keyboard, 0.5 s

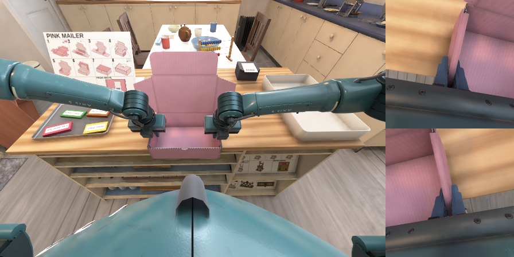R 93 427 350, 0 94 34, 100 -1 2, 9. L -147 430 359, -1 94 33, 100 1 0, 9. Base. Head 0 48. Camera 1273, 0 74 67, 100 0 0

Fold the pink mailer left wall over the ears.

R> r1 z15 L> r1 s1 z15
